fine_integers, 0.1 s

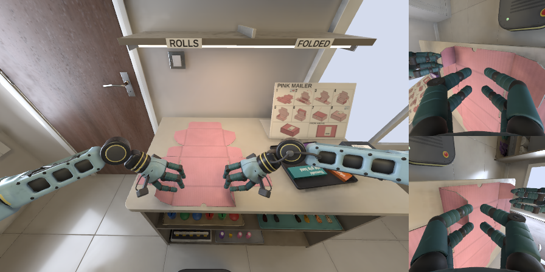R 387 -86 89, 0 66 -75, 0 75 66, 11, tips 19 -14 128, 19 13 128, -19 13 128, -19 -14 128. L 387 91 88, -1 -67 -75, 0 75 -67, 20, tips 19 20 130, 19 -17 130, -19 -17 130, -19 17 130. Base. Head 0 41. Camera 137 0 525, 75 0 -66, 0 -100 0
38680,-8591,8876,-65,-29384,-11113,1094,1855,-1391,12810,1857,1323,12842,-1857,1324,12842,-1857,-1357,12797,38744,9054,8766,-50,-29273,11175,2006,1863,1973,13049,1857,-1654,12981,-1857,-1654,12981,-1857,1651,12999,0,0,0,3,7202

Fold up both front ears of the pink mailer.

38581,-5172,5330,-58,-29346,-11250,2105,1856,-2008,13013,1857,1794,12951,-1857,1794,12951,-1857,-1871,13003,38640,5686,5365,-41,-29280,11280,3045,1863,2341,13163,1857,-2341,13137,-1857,-2342,13136,-1857,2294,13163,-5,10,0,29,7213
